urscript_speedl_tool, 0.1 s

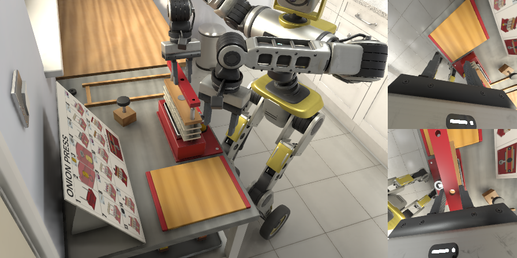R 0 568 851, 9 97 -24, -95 0 -33, 32. L 98 529 599, 0 100 0, -86 0 51, 57. Base. Camera 801, 4 67 74, 100 -6 0

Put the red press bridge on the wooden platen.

speedl(in_tool([-0.012, 0.000, 0.054, 0.00, 0.00, 0.00]), a=5) # right
rq_move(194) # right
speedl(in_tool([0.000, 0.000, 0.000, 0.00, 0.00, 0.00]), a=5) # left
rq_move(122) # left
set_base([0.000, 0.000, 0.00])
